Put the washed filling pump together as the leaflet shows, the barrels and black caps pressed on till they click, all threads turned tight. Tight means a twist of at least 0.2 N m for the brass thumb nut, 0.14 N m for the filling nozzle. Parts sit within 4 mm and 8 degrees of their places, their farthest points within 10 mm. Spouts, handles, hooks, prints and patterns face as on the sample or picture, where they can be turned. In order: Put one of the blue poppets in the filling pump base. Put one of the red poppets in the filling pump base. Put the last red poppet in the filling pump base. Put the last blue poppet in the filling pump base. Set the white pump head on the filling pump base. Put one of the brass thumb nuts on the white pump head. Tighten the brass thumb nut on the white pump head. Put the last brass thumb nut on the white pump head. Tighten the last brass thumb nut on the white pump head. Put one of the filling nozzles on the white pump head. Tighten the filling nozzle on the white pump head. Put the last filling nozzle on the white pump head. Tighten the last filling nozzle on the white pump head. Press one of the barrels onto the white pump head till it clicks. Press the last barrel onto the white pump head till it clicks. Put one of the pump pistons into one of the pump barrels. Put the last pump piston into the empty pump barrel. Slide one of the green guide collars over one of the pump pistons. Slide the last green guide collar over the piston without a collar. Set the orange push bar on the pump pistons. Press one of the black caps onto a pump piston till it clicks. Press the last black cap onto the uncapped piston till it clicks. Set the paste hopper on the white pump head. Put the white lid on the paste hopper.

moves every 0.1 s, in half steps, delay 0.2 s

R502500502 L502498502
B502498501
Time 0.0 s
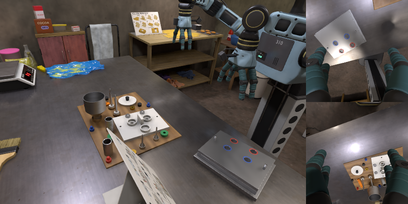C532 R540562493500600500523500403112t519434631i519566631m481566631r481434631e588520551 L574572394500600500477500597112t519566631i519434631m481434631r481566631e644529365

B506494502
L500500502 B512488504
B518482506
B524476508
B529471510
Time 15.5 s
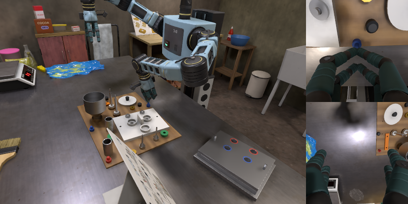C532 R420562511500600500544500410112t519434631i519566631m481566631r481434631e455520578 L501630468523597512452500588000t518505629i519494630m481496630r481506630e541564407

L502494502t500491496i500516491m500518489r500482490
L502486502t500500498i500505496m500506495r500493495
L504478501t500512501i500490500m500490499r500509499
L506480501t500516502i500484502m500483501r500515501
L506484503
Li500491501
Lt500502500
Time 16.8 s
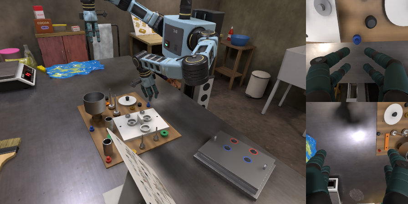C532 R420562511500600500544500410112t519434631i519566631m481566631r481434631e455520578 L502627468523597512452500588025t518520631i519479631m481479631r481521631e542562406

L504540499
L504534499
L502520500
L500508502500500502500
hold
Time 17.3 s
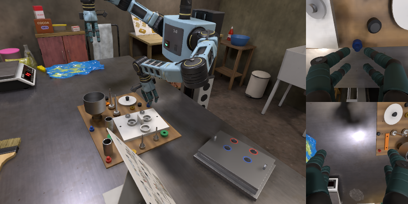C532 R420562511500600500544500410112t519434631i519566631m481566631r481434631e455520578 L502634468523597512452500588025t518520631i519480631m481479631r481521631e542565407

Lt500496500i500505500m500505500r500495500
hold
Lt500496500m500505500r500495500
Lt500496500i500505500m500505500r500495500
Lt500496500m500505500r500495500
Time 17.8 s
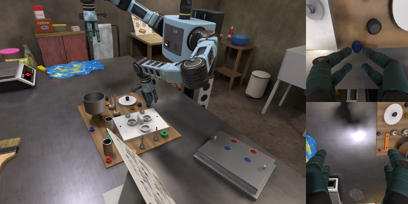C532 R420562511500600500544500410112t519434631i519566631m481566631r481434631e455520578 L502634468522597512452500588016t518516631i519484631m481484631r481516631e542566407

Lt500496500i500504500m500505500r500495500
Lt500496500i500505500m500505500r500495500
Lt500498500m500505500r500495500
Lt500501500i500499500m500505500r500495500
Lm500505500r500495500
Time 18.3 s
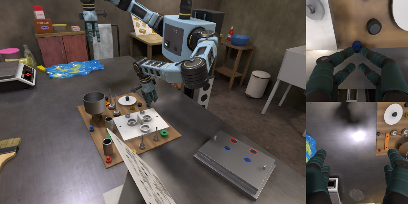C532 R420562511500600500544500410112t519434631i519566631m481566631r481434631e455520578 L502634468522597512452500588008t518512631i519488632m481491631r481509631e542566407

Lt500494498i500509497m500507497r500494497
Lt500488495i500519492m500514492r500486492
Lt500483492i500526487m500522486r500478486
Li500524487r500479487
L502496500t500487494i500520490m500517490r500483490
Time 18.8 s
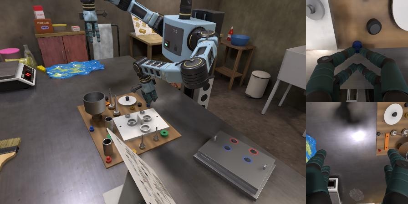C532 R420562511500600500544500410112t519434631i519566631m481566631r481434631e455520578 L502634468522597512452500588004t518510630i519491631m481495630r481505630e542566407

L502492500t500492497i500513494m500510494r500489494
L502486500t500497500i500507498m500505498r500495498
L502482502i500503499
L502478502t500498500i500505498m500507497r500493497
Lt500498502i500502502m500502501r500498501
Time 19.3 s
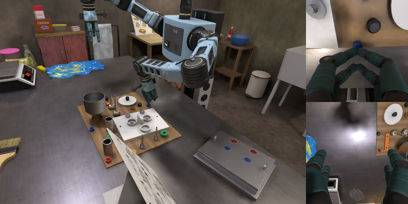C532 R420562511500600500544500410112t519434631i519566631m481566631r481434631e455520578 L502632468522597512452500588000t518507630i519494630m481494630r481506630e542565407

hold
Lt500497501i500502501
Lt500493497i500511495m500511495r500489495
Lt500490495i500515492m500515493r500485493
Lt500493496i500512494m500512494r500488494
Lt500497498i500506497m500506497r500494497
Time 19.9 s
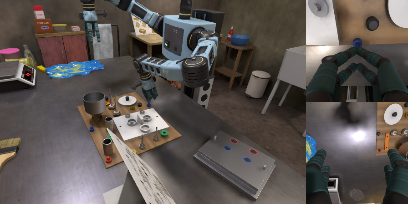C532 R420562511500600500544500410112t519434631i519566631m481566631r481434631e455520578 L503630468522597512452500588000t518506631i519494632m481494632r481506631e542564407

hold
L502498502t500497498i500505497m500505497r500495497
L507492505t500502499i500500498m500500498r500500498
L511488509t500510500i500490499m500491499r500510499
Lt500515501i500485500m500485500r500515500
L506494503t500512501
hold
Li500497500m500497500r500503500
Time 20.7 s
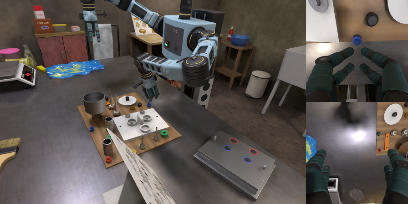C532 R420562511500600500544500410112t519434631i519566631m481566631r481434631e455520578 L504629469522597512452500588021t518519631i519482631m481482631r481518631e542564406

hold
L500502502
L500514502t500499500i500501500m500501500r500499500
L500528502
L500538502
L500538502500500500500
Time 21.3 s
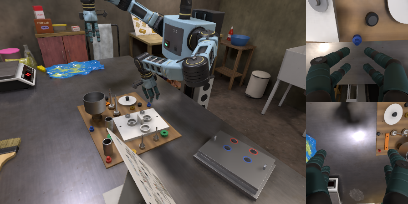C532 R420562511500600500544500410112t519434631i519566631m481566631r481434631e455520578 L504630469522597512452500588025t518521631i519479631m481479631r481521631e542565407

L502526502
hold
hold
Lt500494500i500505500m500505500r500495500
hold
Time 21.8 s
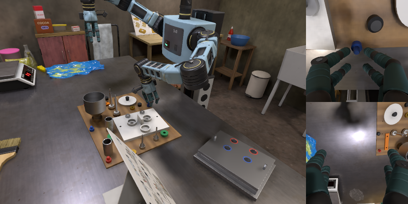C532 R420562511500600500544500410112t519434631i519566631m481566631r481434631e455520578 L504636469523597512452500588024t518520631i519480631m481480631r481520631e542567407

Lt500494500i500505500m500505500r500495500
Lt500494500i500505500m500505500r500495500
Lt500499500i500501500m500505500r500495500
Lm500505500r500495500
Lm500505500r500495500
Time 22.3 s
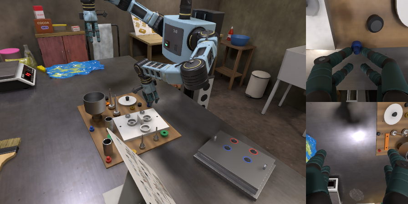C532 R420562511500600500544500410112t519434631i519566631m481566631r481434631e455520578 L504636469523597512452500588013t518513632i519484632m481487631r481513631e542567407

Lm500505500r500495500
Lm500505500r500495500
Lt500498499i500502499m500501499r500499499
Lt500493498i500510497m500507497r500493497
Lt500493497m500507496r500493496
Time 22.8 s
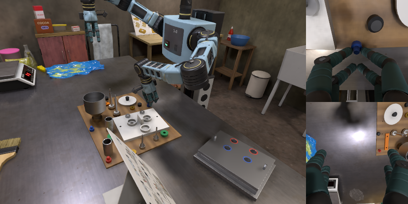C532 R420562511500600500544500410112t519434631i519566631m481566631r481434631e455520578 L504636469523597512452500588013t518514631i519484631m481493631r481507631e542567407

L500498500i500509497
L500494500t500494498i500509497m500508497r500492497
L500486502i500510496m500509496r500491496
L502478502t500493497i500511495m500510495r500490495
L502476502t500493497
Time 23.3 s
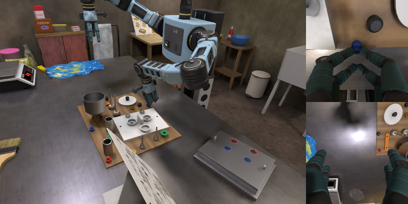C532 R420562511500600500544500410112t519434631i519566631m481566631r481434631e455520578 L504635469523597512452500588007t518510630i519488631m481494630r481506630e542566407

hold
hold
hold
L502496498500498500500
L506482483500494500500
L511468462500488500500
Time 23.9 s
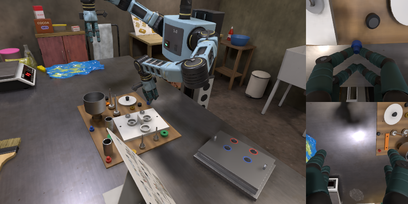C532 R420562511500600500544500410112t519434631i519566631m481566631r481434631e455520578 L504632469523597512452500588006t518510630i519488630m481494630r481506630e542565407

L519464431500484500500
L527468401500480498500
L531476385500478498500t500492497i500513494m500513494r500488494
L532480379500478498500t500490496i500516493m500515492r500485492
L532484377500480498500t500489495i500518492m500517491r500483491
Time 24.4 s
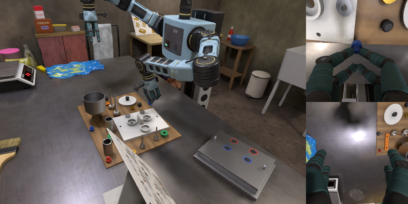C532 R420562511500600500544500410112t519434631i519566631m481566631r481434631e455520578 L507626456521597515443500582006t518510630i519488630m481494630r481506630e558561402

L536486376498480498500t500488494i500520490m500519489r500481489
L542488379498480498500t500486494i500522489m500521488r500479488
L549486382498478498500
L560486389498478498500t500487494
L570486394498478500500
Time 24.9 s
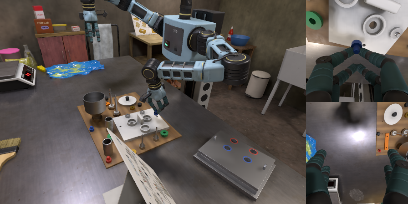C532 R420562511500600500544500410112t519434631i519566631m481566631r481434631e455520578 L514623428519596519430500571004t518509630i519489630m481495630r481505630e580557402

L582486402498478500500
L591486411500476498500
L601486424500476498500e580490538
L608486433500478498500e581492544
L614486444498478498500e577494548
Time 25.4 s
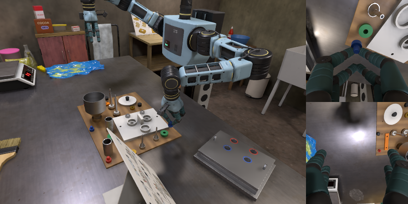C532 R420562511500600500544500410112t519434631i519566631m481566631r481434631e455520578 L533619404515596523417500556004t518509630i519489630m481495630r481505630e599554409

L617486452500480498500e576496554
L619486458500480498500e566492556
L622488459500480498500e560492556
L622492461500478498500e549490552
L618498462500478498500e543496549
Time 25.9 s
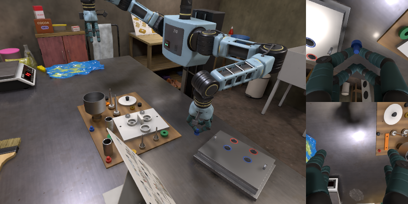C532 R420562511500600500544500410112t519434631i519566631m481566631r481434631e455520578 L556617393512596525410500543004t518509630i519489630m481495630r481505630e616552421

L601510468500480498500e531496538
L576522478500482498500
L543520488
hold
L504500501498498498500
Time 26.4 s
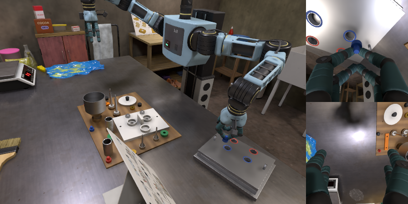C532 R420562511500600500544500410112t519434631i519566631m481566631r481434631e455520578 L578619386508596527404500529004t518509630i519489630m481495630r481505630e622551429

hold
hold
L500500502
L500504502
L500508502
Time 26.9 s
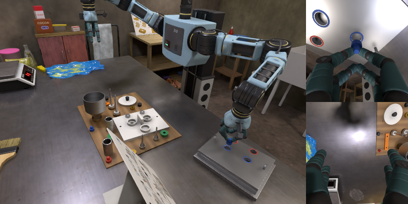C532 R420562511500600500544500410112t519434631i519566631m481566631r481434631e455520578 L580620385508596526404501527004t518509630i519489630m481495630r481505630e622551429

L501510504
L501512504
L501512504
L500512502
L500512502
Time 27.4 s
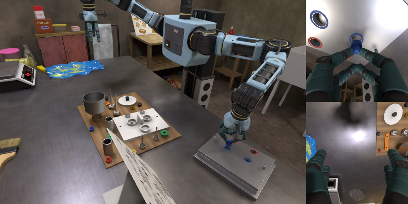C532 R420562511500600500544500410112t519434631i519566631m481566631r481434631e455520578 L580622386508596527404501527004t518509630i519489630m481495630r481505630e622551429

L500512502
L501512504
L501512504
L500512502
L500512502
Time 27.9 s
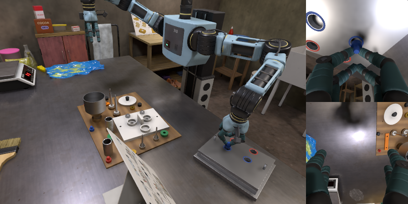C532 R420562511500600500544500410112t519434631i519566631m481566631r481434631e455520578 L579625386508596527404501527004t518509630i519489630m481495630r481505630e622551428

L500514502
L500514502
hold
L500498502
hold
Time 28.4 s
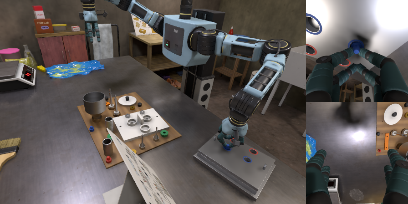C532 R420562511500600500544500410112t519434631i519566631m481566631r481434631e455520578 L579628385508596526404501527004t518509630i519488630m481495630r481505630e621551427

hold
L501498504
hold
hold
L500496502t500489495i500520489m500519489r500481489
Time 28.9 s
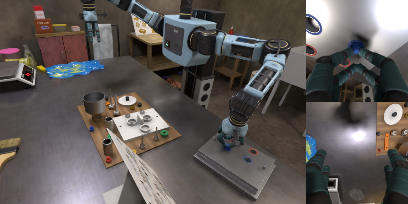C532 R420562511500600500544500410112t519434631i519566631m481566631r481434631e455520578 L579628385508596526404501527004t518509630i519488630m481495630r481505630e621551428

Lt500495498i500510496m500509496r500491496
L500496502t500501500i500499500m500499500r500501500
L500496502t500502500i500497500m500497500r500503500
Lt500504500i500496500m500496500r500504500
Lt500510500i500491500m500489500r500511500
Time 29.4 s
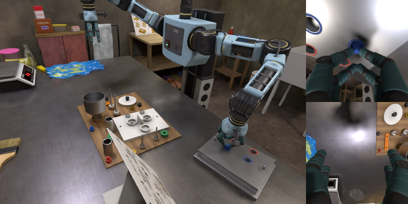C532 R420562511500600500544500410112t519434631i519566631m481566631r481434631e455520578 L579627385508596526404501527008t518511630i519486631m481493630r481507630e621551428

Lt500509501m500489501r500511501
Lt500505501i500496501r500509501
Lm500495500
Li500501500m500497500r500503500
L501498504
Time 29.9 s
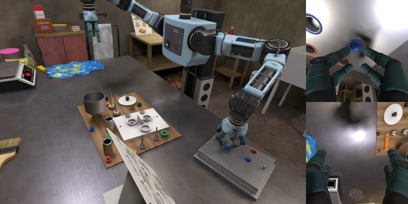C532 R420562511500600500544500410112t519434631i519566631m481566631r481434631e455520578 L579627385508596526404501527024t518520631i519479631m481481631r481519631e621551428

Lt500501500
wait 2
L499474504500496500500
L493450507500492500500
L470426516502484500500
L445418530504476499500
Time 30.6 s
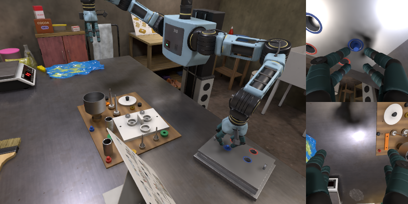C532 R420562511500600500544500410112t519434631i519566631m481566631r481434631e455520578 L579625386508596526403501526025t518521631i519480631m481480631r481520631e622550429

L417426542506470499500e488506484
L400444550506470499500
L388460554506470499500
L385472556506472501500
L383480558506472501500
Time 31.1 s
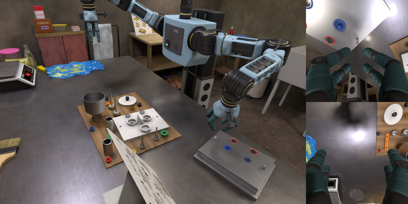C532 R420562511500600500544500410112t519434631i519566631m481566631r481434631e455520578 L564610393503595530400501507025t518521631i519480631m481480631r481520631e619551425

L383486560504474501500
L383488560504474501500
L381490559505474503500
L381490559505474503500
L381488559505474503500
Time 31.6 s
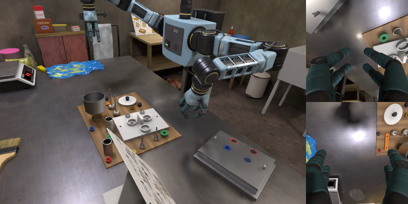C532 R420562511500600500544500410112t519434631i519566631m481566631r481434631e455520578 L535606407497594533401502485025t518521631i519480631m481480631r481520631e609551415

L383488560505474503500
L383488560505474503500
L381490559505474503500
L381490559505474503500
L381488559505474503500
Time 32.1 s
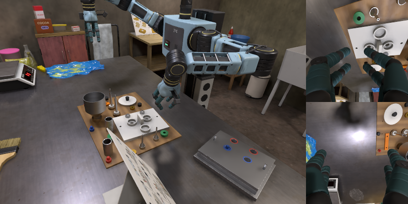C532 R420562511500600500544500410112t519434631i519566631m481566631r481434631e455520578 L512604418490593535405501468025t518521631i519480631m481480631r481520631e591553406

Re500502500 L381488561503474504500e398502480
L381488559503474506500
L381488559503474506500
L383488558503474506500
L383490558503472504500
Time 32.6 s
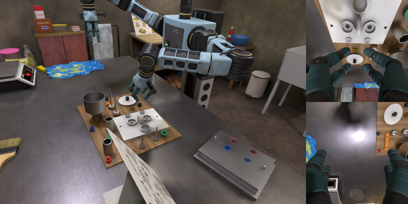C532 R420562511500600500544500410112t519434631i519566631m481566631r481434631e455520578 L485602430482592534413501451025t518521631i519480631m481480631r481520631e569554401

L383490558503472504500
L381490559503474506500
L381490559503474506500e391492531
L381492559503472506500
L383496558503472506500
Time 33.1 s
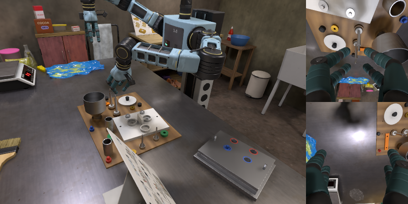C532 R420562511500600500544500410112t519434631i519566631m481566631r481434631e455520578 L458600442474591532425501434025t518521631i519480631m481480631r481520631e544554405

L383502558501470506500
L383510558501468506500
L385522556501466508500
L390540553501466508500
L400558548501464508500
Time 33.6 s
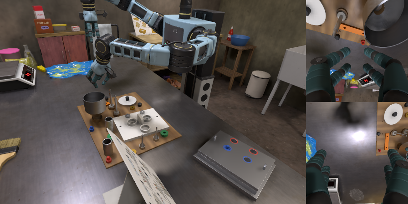C532 R420562511500600500544500410112t519434631i519566631m481566631r481434631e455520578 L429601456464590526443501418025t518521631i519480631m481480631r481520631e522554418

L417580540501462508500
L436596531501464508500
L460598520501470508500
L481586511501476506500
L494554503
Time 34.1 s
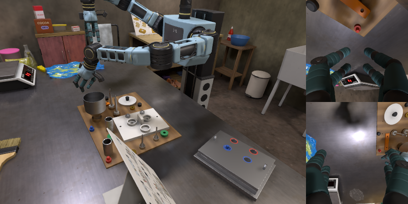C532 R420562511500600500544500410112t519434631i519566631m481566631r481434631e455520578 L412617463456588518464501407025t518521631i519480631m481480631r481520631e509561433

L500526500
hold
hold
hold
hold
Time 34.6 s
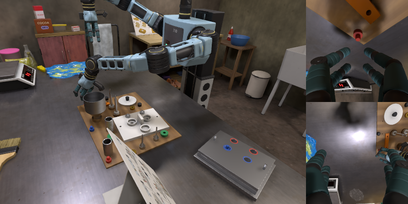C532 R420562511500600500544500410112t519434631i519566631m481566631r481434631e455520578 L410626464453587514472500404025t518521631i519480631m481480631r481520631e509564435

hold
L504498499
hold
L504498497
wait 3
L506496499
L508496497500500502500
hold
hold
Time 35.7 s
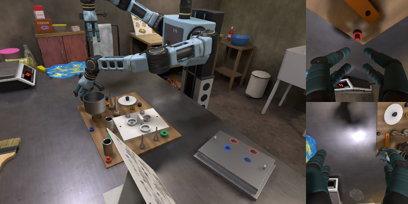C532 R420562511500600500544500410112t519434631i519566631m481566631r481434631e455520578 L410626464452587514472500404025t518521631i519480631m481480631r481520631e509564434

hold
hold
L504498501
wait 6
L500514502
L498532502
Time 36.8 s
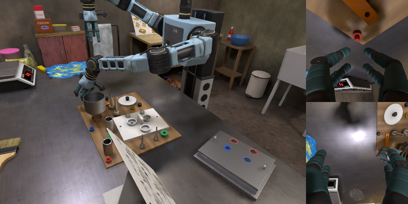C532 R420562511500600500544500410112t519434631i519566631m481566631r481434631e455520578 L411626463452587514472500404025t518521631i519480631m481480631r481520631e510564433

L498544502500498500500
L498544500
L502530502
hold
L504502499
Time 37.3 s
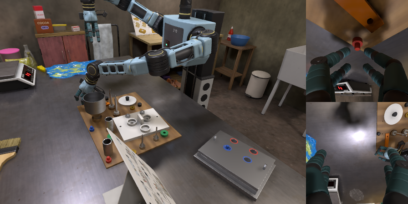C532 R420562511500600500544500410112t519434631i519566631m481566631r481434631e455520578 L410634464452587514472500404025t518521631i519480631m481480631r481520631e509568436

Lt500495500i500504500m500505500r500495500
hold
Lt500495500i500504500
Lt500495500i500504500m500505500r500495500
Lt500495500i500504500m500505500r500495500
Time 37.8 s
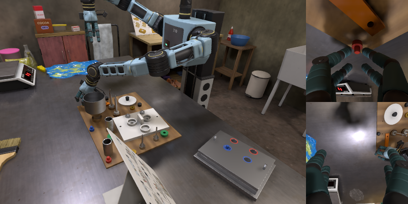C532 R420562511500600500544500410112t519434631i519566631m481566631r481434631e455520578 L410634464452587514472500404017t518516631i519483631m481484631r481516631e509568436

Lt500495500i500504500m500505500r500495500
Lt500495500i500504500m500505500r500495500
Lt501500500i500499500m500505500r500495500
Lt500501500m500505500r500495500
Lm500505500r500495500
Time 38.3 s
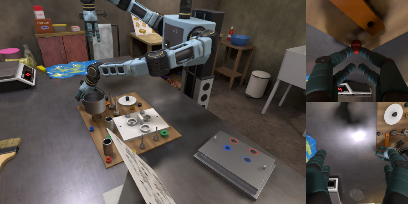C532 R420562511500600500544500410112t519434631i519566631m481566631r481434631e455520578 L410634464452587514472500404010t519511632i519485631m481491631r481509631e509568436

Lt500495498i500507498m500504498r500496498
Lt500488495i500516494m500512493r500488493
Lt500483492i500524489m500520488r500480488
Lt500484492i500524488m500521487r500479487
Lm500520488r500480488
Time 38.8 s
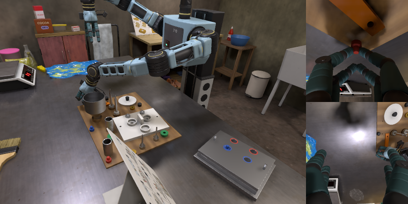C532 R420562511500600500544500410112t519434631i519566631m481566631r481434631e455520578 L410634464452587514472500404006t519509631i519487631m481495630r481505630e509568436

L502492500t500485493
L502484500
L502478500
L504476499
L504480501
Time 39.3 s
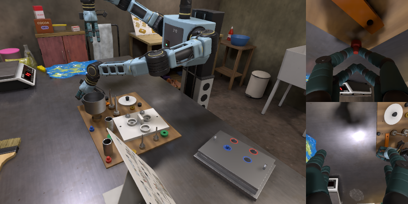C532 R420562511500600500544500410112t519434631i519566631m481566631r481434631e455520578 L410632464452587514473500404005t519509630i519487631m481495630r481505630e509567436

hold
hold
hold
L504470499500504500500
L508440499500508500500
L518406496500514500500
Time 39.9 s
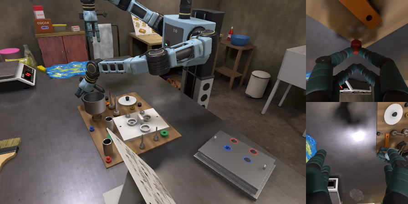C532 R420562511500600500544500410112t519434631i519566631m481566631r481434631e455520578 L410630464452587514472500404005t519509630i519487631m481495630r481505630e509566435

L533390489500518500500
L552386483500522500500
L571394474500524498500e552450434
L590412466500526498500t500486493i500525487
L604430460502526498500
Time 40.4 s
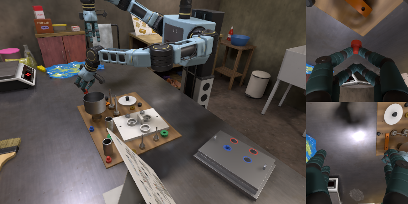C532 R420562511500600500544500410112t519434631i519566631m481566631r481434631e455520578 L418607461454587520459500409005t519509630i519487631m481495630r481505630e516556424

L615448456502526498500
L621466453502524498500
L623480453500522498500
L625492453500522498500
L625500453500520498500
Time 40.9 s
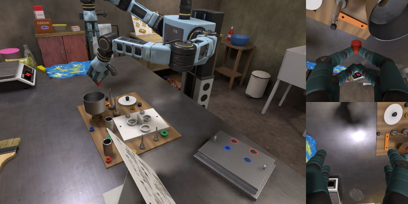C532 R420562511500600500544500410112t519434631i519566631m481566631r481434631e455520578 L440596453458587528445500417005t519509630i519487631m481495630r481505630e537552408

L625508453501520496500
L625514453501518496500
L625516453501518496500
L625516453500518498500
L625518455500518498500
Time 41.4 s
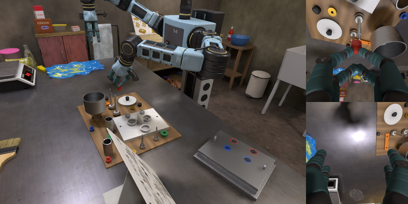C532 R420562511500600500544500410112t519434631i519566631m481566631r481434631e455520578 L467597442463587533433500425005t519509630i519487631m481495630r481505630e563554401

L625518455500518498500
L623518455500518498500
L623518453500518498500
L623518453499518496500
L625518453499518496500
